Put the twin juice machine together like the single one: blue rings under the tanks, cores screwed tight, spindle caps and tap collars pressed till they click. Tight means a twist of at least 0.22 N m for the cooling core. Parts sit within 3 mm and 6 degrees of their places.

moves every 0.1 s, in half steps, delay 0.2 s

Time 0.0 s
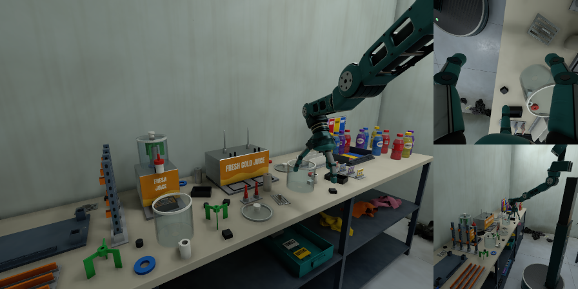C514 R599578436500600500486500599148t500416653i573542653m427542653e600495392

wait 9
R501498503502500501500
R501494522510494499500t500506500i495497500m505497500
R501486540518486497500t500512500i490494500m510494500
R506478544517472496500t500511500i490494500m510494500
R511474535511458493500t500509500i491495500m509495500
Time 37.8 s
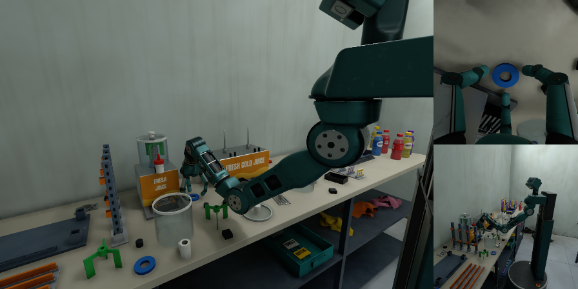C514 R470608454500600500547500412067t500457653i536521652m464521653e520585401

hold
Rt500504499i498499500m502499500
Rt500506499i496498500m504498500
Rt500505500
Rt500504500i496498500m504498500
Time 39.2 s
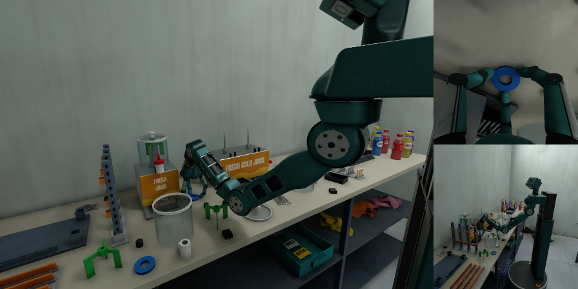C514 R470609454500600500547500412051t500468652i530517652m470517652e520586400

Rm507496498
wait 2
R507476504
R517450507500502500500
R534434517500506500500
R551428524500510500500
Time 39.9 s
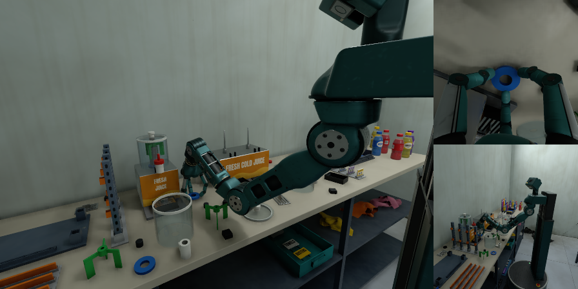C514 R471606455500600500547500411049t500469652i529517652m471517652e520585401

R559428528500512500500
R559432528500512500500
R551448524500510500500
R539468520499508498500
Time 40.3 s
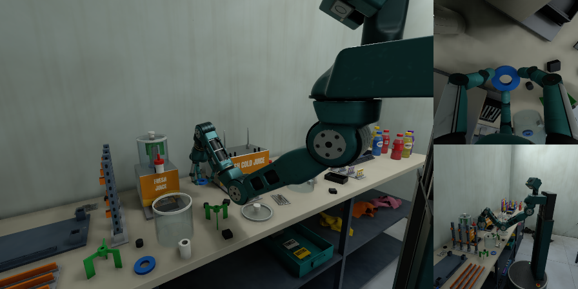C514 R482591460500600501540501408049t500469652i529517652m471517652e521580407

R522486510
R507496502
hold
hold
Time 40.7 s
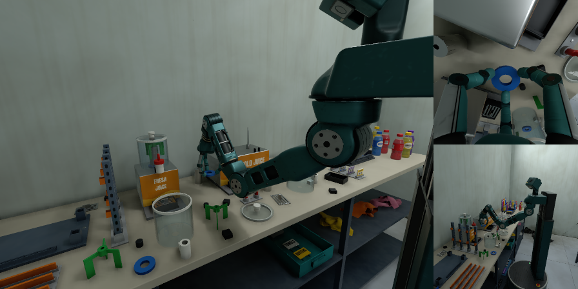C514 R490585464500600500535500406049t500469652i529517652m471517652e523577413

hold
R500492500e500494500
R500480500e500482500
R500468500e500468500
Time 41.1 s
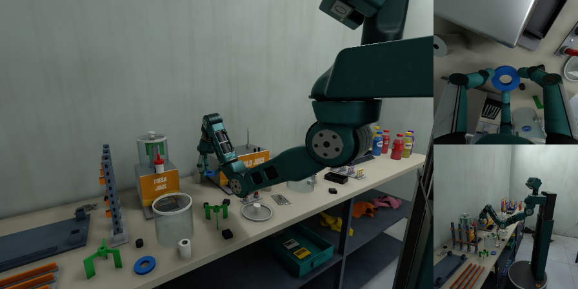C514 R490585463500600500535500406049t500469652i529517652m471517652e523577413

R500458500e500460500
R500448500e499454502
R500452500e499456502
R500460500e500460500
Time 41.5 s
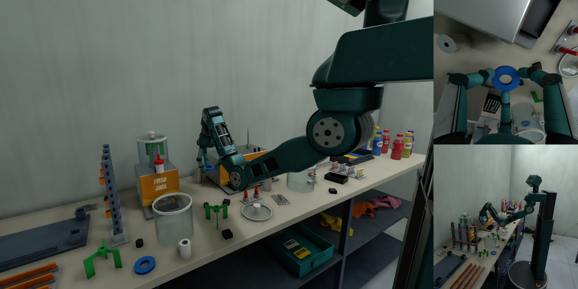C514 R490577463500600500535500406049t500469652i529517652m471517652e523570413

R500462500e502462499
R500460500e500460500
R500460500e500460500
R500460500i494495498e500462500
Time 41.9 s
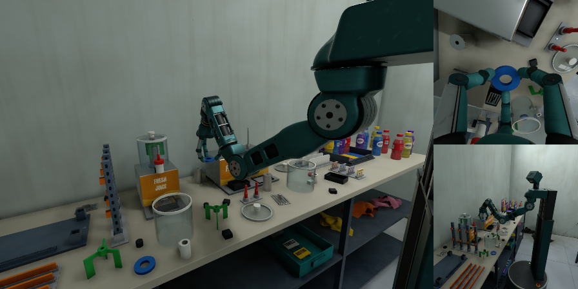C514 R489567463500600500535500406049t500469652i529517652m471517652e522561413

R500464500i494495498e501464498
R500462500i494495498e502462499
R500460500i494495498m506496499e500460500
R500460500i494495498e500462500
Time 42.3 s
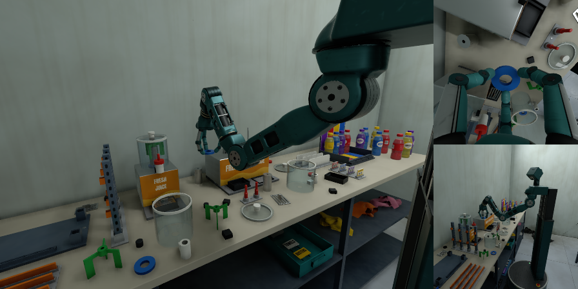C514 R490558463500600500535500406049t500469652i529517652m471517652e522552413

R500462500i494495498e502464499
R500470500i494495498m506496498e503468497
R500482500i494495498m506496498e505478494
Ri494495498m506496498
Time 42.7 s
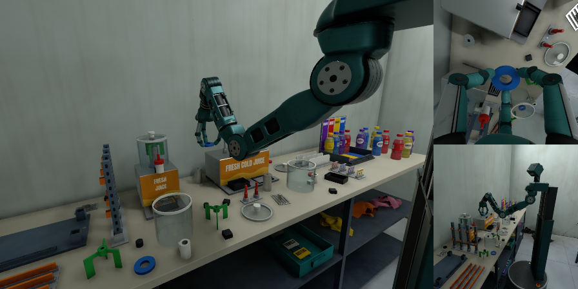C514 R490550464500600501535500406049t500469652i529517652m471517653e522543413

Ri494495498m506496498
Ri494495498m506496498
Ri494494498m506496498
Ri494494498m506496498
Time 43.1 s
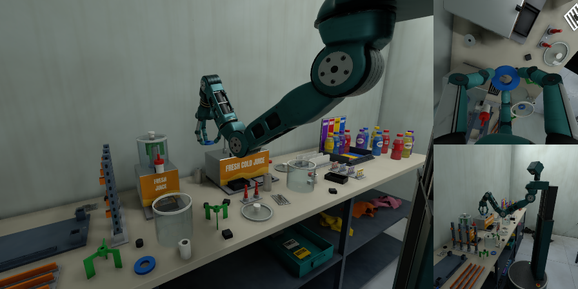C514 R490549464500600500535500406049t500469652i529517652m471517653e523541412

Ri494494498m506496498 B500500497
Ri494494498m506496498 B500500487
Ri494494498m506496498 B500500471
R503500501i494494498m506496498 B500500454
Ri494494498m506496498 B500500442
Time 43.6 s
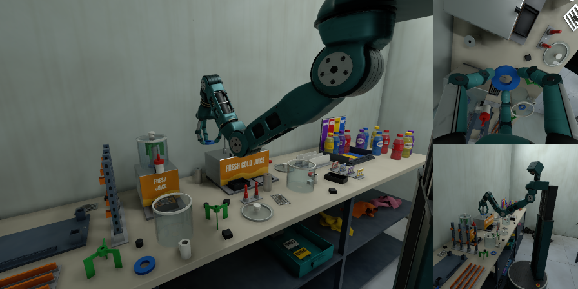C514 R491549465500600501534500406049t500469652i529517652m471517653e524540413

R503500503i494494498m506496498 B500500435
Ri494494498m506496498 B500500433
R502498499i494494498m506496498 B500500435
Ri494494498m505496498 B500500443
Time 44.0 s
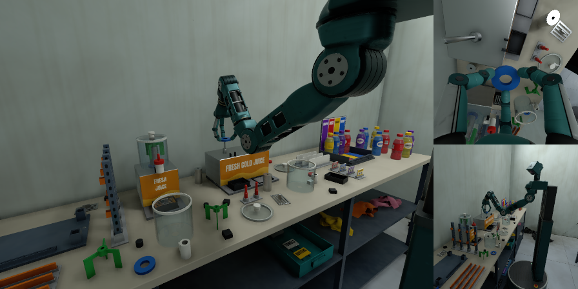C514 R512549478500600500518500402049t500469652i529517652m471517652e536540422

Ri494494498m505496498 B500500454
R497500500i494494498m505496498 B499500469
Ri494494498m506496498 B500500486
R496498498i494494498m505496498
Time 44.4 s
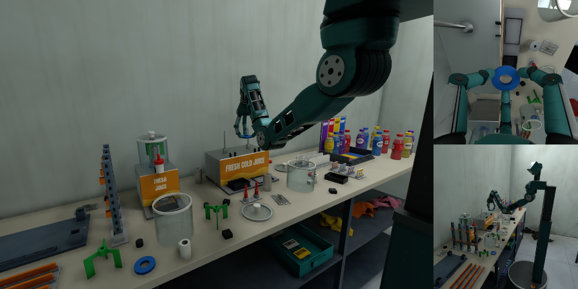C514 R537549488500600500501500400049t500469652i529517652m471517652e551540429

Ri494494498m505496498
R497500500i494494498m505496498
Ri494494498m505496498
Ri494494498m505496498
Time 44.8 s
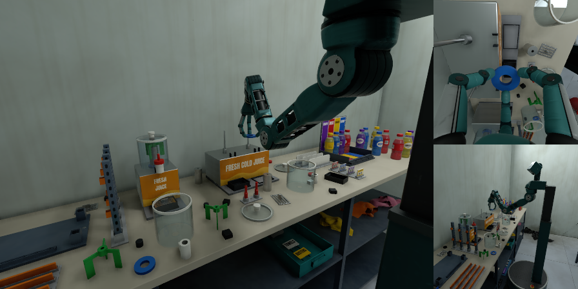C514 R540548489500600500498500400049t500469652i529517652m471517652e552540430

Ri494494498m505496498
Ri494494498m505496499
Ri494494498m505496499
Ri494494498m505496499
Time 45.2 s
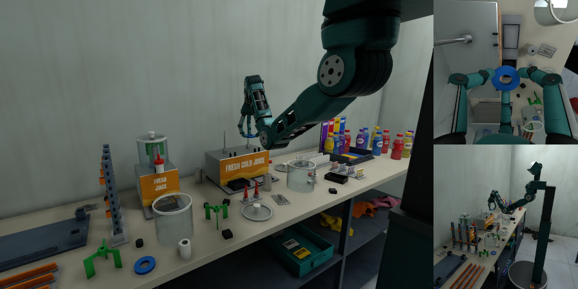C514 R540548489500600500498500400049t500469652i529517652m471517652e552540430

R500498500i495494498m506495498
R498480514i495494498m505495498
R498458532498502501500i495494498m505495498
R499448554498504501500i495494498m505496498
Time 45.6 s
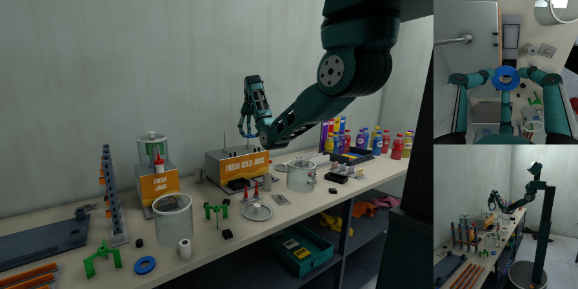C514 R540548490500600500498500400049t500469652i529517652m471517652e552540430

R503450572500506500500i495494498m505496498
R507460579500506500500i495494498m505496498
R509472579i495494498m505496499
R512494577503504500500i495494498m505496499
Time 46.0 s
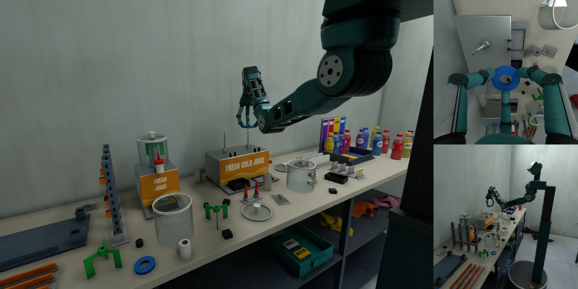C514 R540537502500600499495499400049t500469652i529517652m471517652e552527438

R513518571506504501500i495494498m505496499
R509550549i495494498m505495498
R503578523i495494498m505495498
R501594507i495494498m505495498
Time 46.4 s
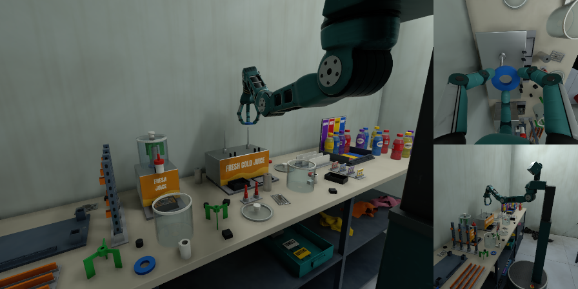C514 R543538518500600500492500400049t500469652i529517652m471517652e554512444

R500594500i495494498m505495498
R500576500i495494498m505495498
R500554500i495494498m505496498
R500530500i495494498m505496498
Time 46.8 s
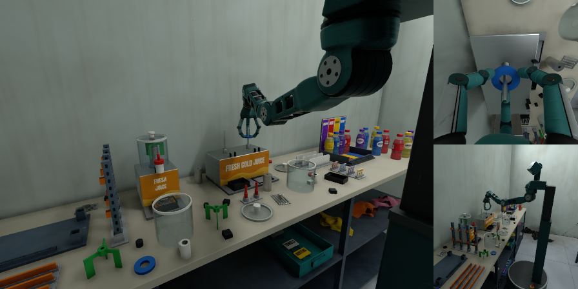C514 R543558520500600500492500400049t500469652i529517652m471517652e555520441

Ri495494498m505496498
Ri495494498m505495499
Rt500506499i495494498m505495499
Ri495494498m505495499
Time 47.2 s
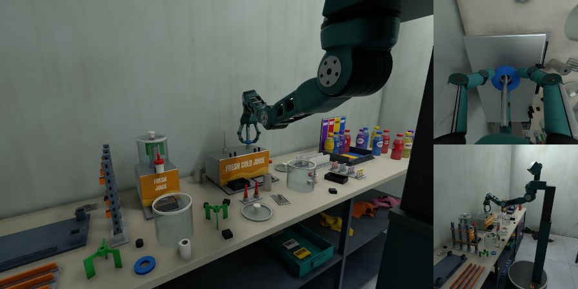C514 R543563520500600501492501400049t500469652i529517652m471517652e555524440

R500504500i495494498m505495498
R497508500t500506498i495494498m505495498
R497514500i495494498m505495498
R498518501i495494498m505495498
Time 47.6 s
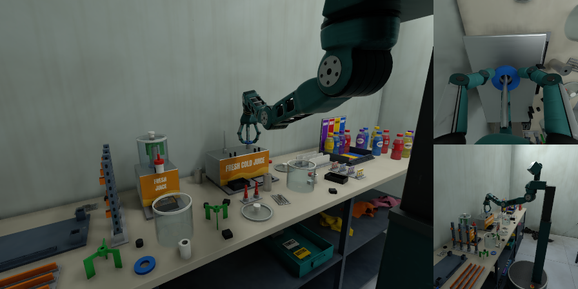C514 R543564520500600501492501400049t500469653i529517652m471517653e555524440

R500518500i495494498m505495498
R502514499i495494498m505495498
R500510500i495494498m505495498
Ri495494498m505495498
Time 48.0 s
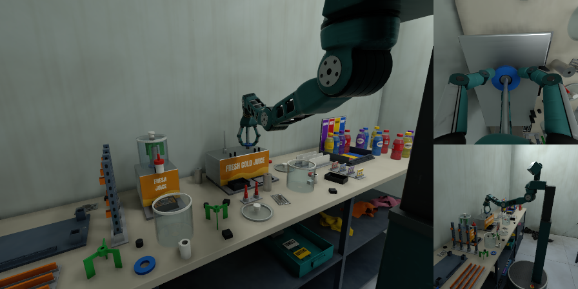C514 R542568520500600501492501400049t500469652i529517652m471517652e555525439

Ri495494498m505495498
Ri495494498m505495498
Rt500505498i496495498m504496498
Rt500502499i498498499m502498499
Rt500499500i501500500m499500500
Rt500499500
Rt500498500i501501500m498501500
Rt500498500i502501500m498501500
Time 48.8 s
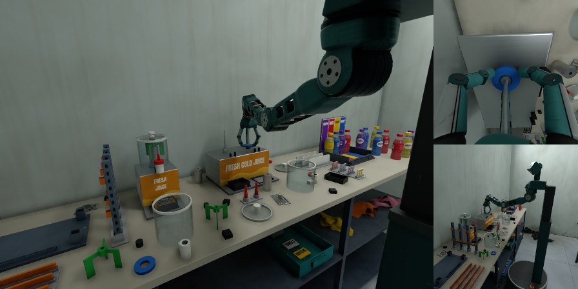C514 R542568520500600501492501400050t500468652i530517652m470517652e555525439

Rt500495500i504502500m496502500
Rt500493500i505503500m495503500
Rt500494500
hold
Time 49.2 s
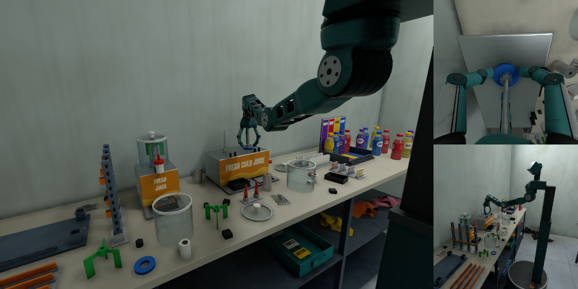C514 R542568520500600501492501400056t500465652i532518652m468518652e555525439

hold
hold
R500466500
R500428500
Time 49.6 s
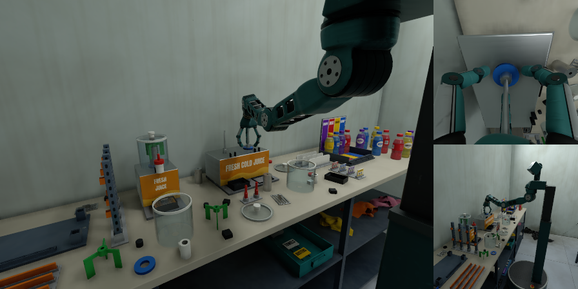C514 R542568520500600501492501400066t500459652i535520652m464521652e555525439

R500394500
R500382497498502504500t500503500i498499500m502499500
R504400492499518518500t500508500i493496500m507496500
R509434485500536536500t500512500i490494500m510494500
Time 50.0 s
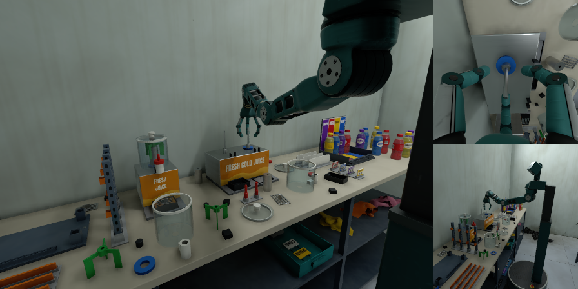C514 R542551520499600501492501400066t500459652i535520652m464521652e555520441

R512466480500550551500t500512500i490494500m510494500
R513490474500556558500t500512500i490494500m510494500
R513502472500560561500t500507500i490494500m510494500
R512504470498562562500t500505500i496498500m504497500
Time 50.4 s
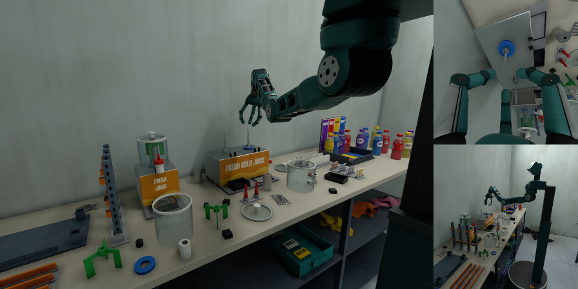C514 R543538517471595506464495407042t500472653i526515652m474515652e560518443

R510506471497562561500t500503500i496498500m505497500
R509510473494562561500t500504499i496498499m503498499
R509512473493562562500t500502500i498499500m502499500
R509514473492562560500t500503499i497498499m503498499
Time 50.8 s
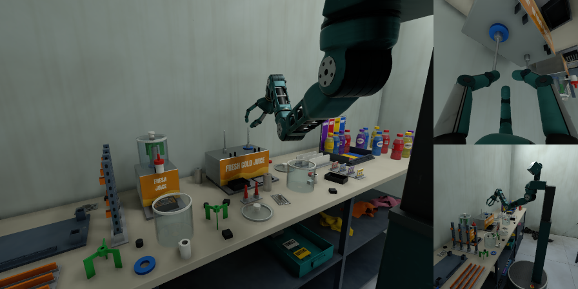C514 R545539511438573528433470432026t500479653i519511653m481511653e570535436

R508514471490562559500t500500501i500500501m500500501
R506514472489560560500t500499500
R506514472487560561500i501501500m499500500
R508514471484560561500
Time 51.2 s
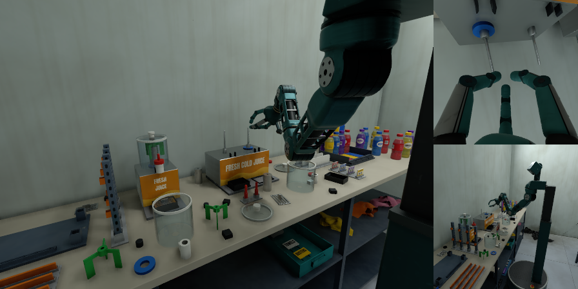C514 R547541505431545557431434469021t500481652i516510652m483510652e574551424

R508514468482560561500
R508516468482560561500
R507518467480560562500
R505520465477558561500
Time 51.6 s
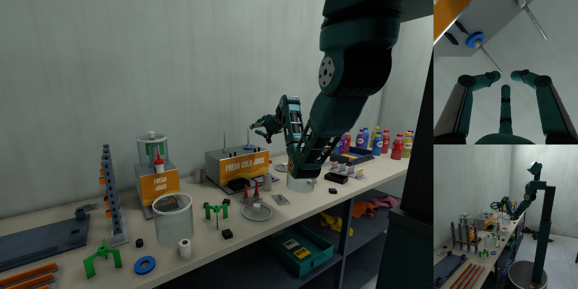C514 R549544499448525582463407504023t500480652i517510652m483510652e573562411

R505520465476558560500
R507522464476558560500
R509526460475558558500
R508530455473560560500
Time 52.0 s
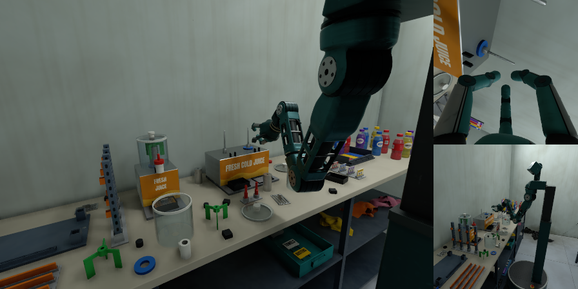C514 R551548492478522595514404526023t500480652i517510652m483510652e570568400

R508532453472560558500
R510534451471560556500
R512538447471560556500
R512544442468558556500
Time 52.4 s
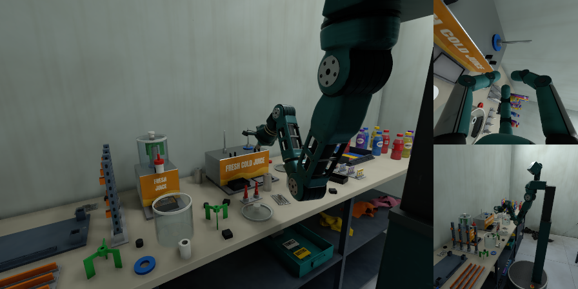C514 R554555481508538592564428525023t500480652i517510652m483510652e568571393

R513550433465558556500
R515556429463558553500
R517564425459558551500
R520570425457560549500
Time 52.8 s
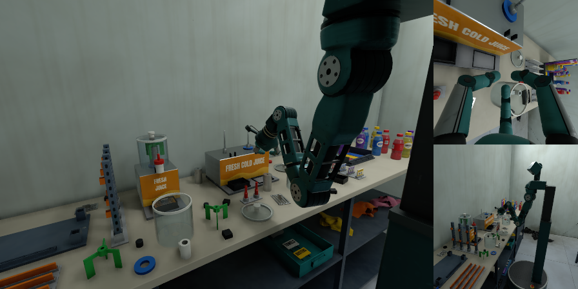C514 R557566467523566571594465502023t500480652i517510652m483510652e568573387

R521574433456560545500
R519576444455562543500
R520574461455564540500
R519574475459564535500
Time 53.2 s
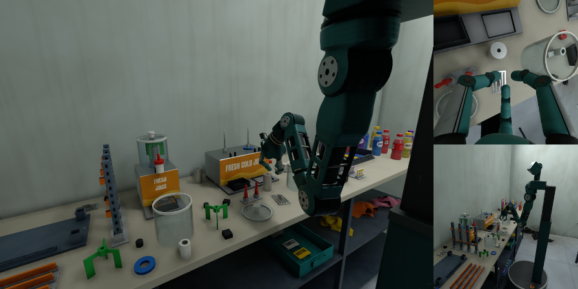C514 R561582451518592536593495465023t500480652i517510652m483510652e571575379

R513570484468554528500
R508562491478540520500
R505536496487522510500
hold
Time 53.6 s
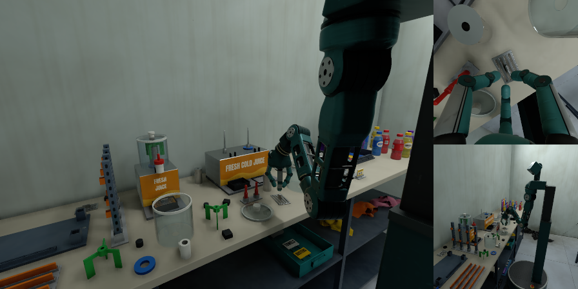C514 R564598445503600504570501429023t500480652i517510652m483510652e573576375

hold
hold
R501514502
R501526502
R500530500
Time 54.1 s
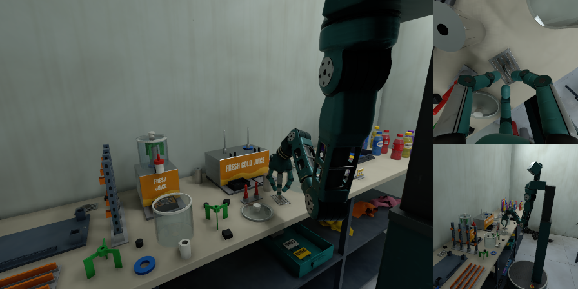C514 R564601444500600500566500425023t500480652i517510652m483510652e573576374

R498528501
R500518503
hold
R500500500
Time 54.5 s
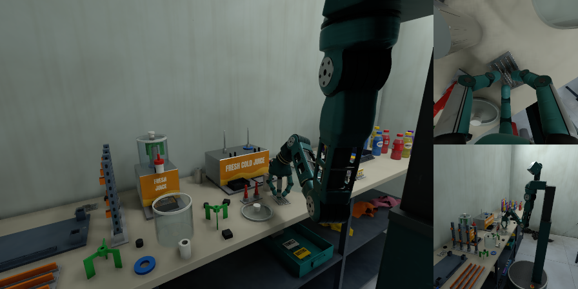C514 R564607445500600500566500425023t500480652i517510652m483510652e573576371

Rt500502500i498499500m502499500
Rt500504500i496498500m504498500
Rt500504500
Rt500504500i496498500m504498500
Rt500504500i496498500m504498500
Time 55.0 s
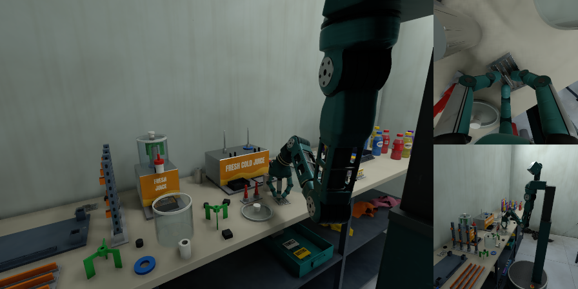C514 R564608445500600500566500425020t500482652i516509652m484509652e573576371

Rt500504500i496498500m504498500
Rt500504500i496498500m504498500
Rt500504500i496498500m504498500
Rt500505500i500500499m502499500
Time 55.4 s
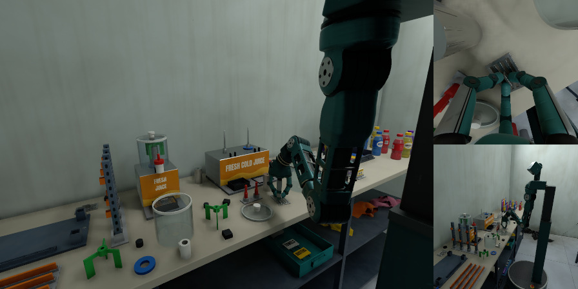C514 R564608445500600500566500425010t500487652i512507652m489506652e573576371

Rt500505500m500500499
Rt500502499i498499499m501499499
Rt500503497i490494495m508496496
Rt500507495i484491492m514493493
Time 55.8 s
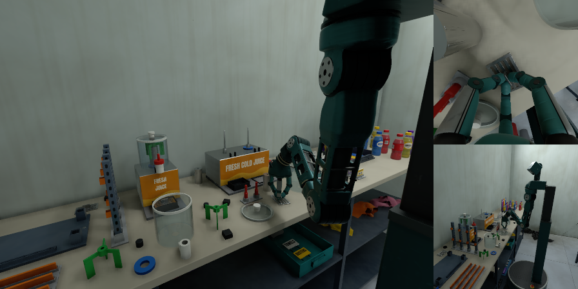C514 R564608445500600500566500425006t500491653i512507653m491505653e573576371

Rt500511494i481489489m517491490
Rt500511494m515492491
Rm514493491
Rm514493491
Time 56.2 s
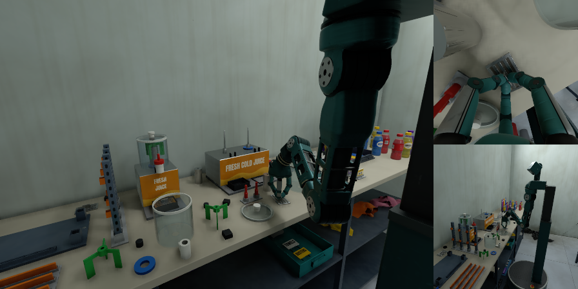C514 R564608445500600500566500425001t500492651i510506652m494504651e573576371

Rm514493491
Rm514493491
R500496500502500499500m514493491
R502472499507490489500m514494491
R505446496511478476500m514494492
R508436497517462461500m514494492
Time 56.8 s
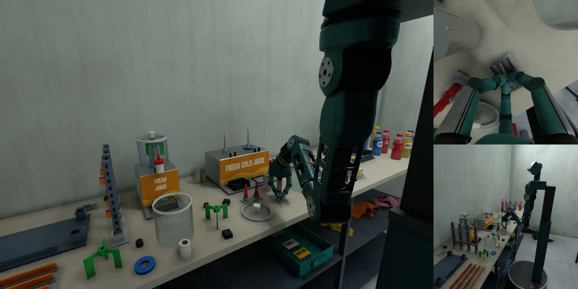C514 R564607445502600501566500425001t500493651i510506653m494504651e573576371

R508440497523450449500m514494492
R502444496524442443500m514494492
R496448498521440443500m514494492
R490454503518440445500m514494492
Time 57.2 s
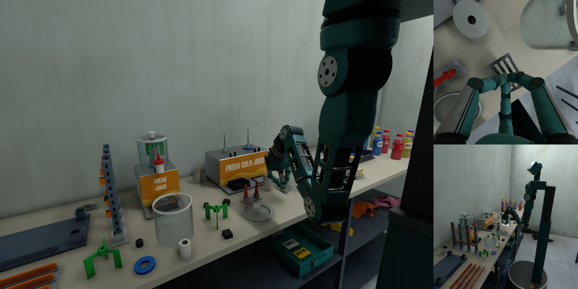C514 R566593445530593521584485448001t500493651i510506653m494504651e572576371

R485460507515438445500t501510495m514494492
R480468511515436445500t501510495m514495492
R476474514512434447500m514495491
R474476518509432450500t501510494i482489488m514495491
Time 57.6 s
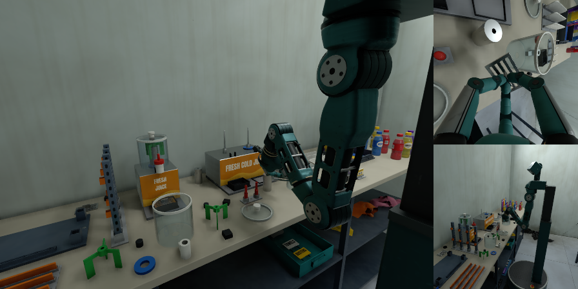C514 R564583446548570552586451486001t500493651i510506653m494504652e570577368

R473480521507432451500t501510494m514495491
R471484525507430451500t501510494m514495491
R469486525506428452500t501510495m514495492
R467488523504428451500t501510495m514495492
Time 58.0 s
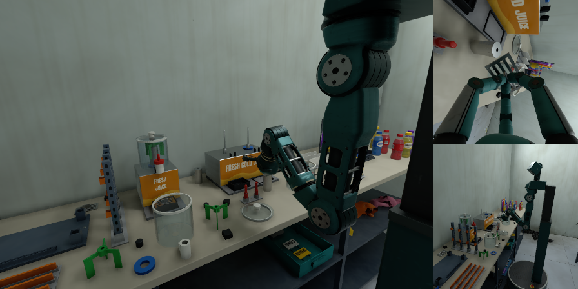C514 R558578451537549579560422520001t500493651i510506653m494504651e572577364

R469490522504430451500t501510495m514495492
R469492522503430452500t501510494i482489488m514496492
R469492522503430452500t501510494i482489488m515496492
R468496520501428450500t501510494i482489488m514496492
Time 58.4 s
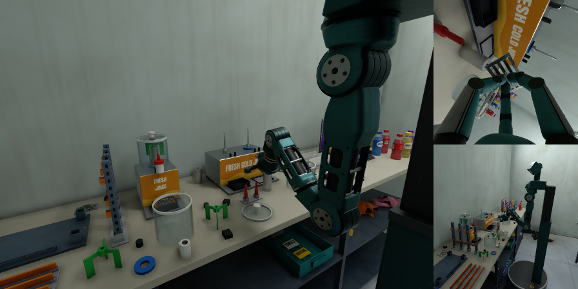C514 R551575457505537593511408537001t500493651i510506653m494504651e573577362

R468502520501428450500t501509495i482489488m514496492
R471506521501430450500t501509495i482489488m514496492
R471508521502432448500t501509495m514496492
R469512519501432446500t501509495m514496492
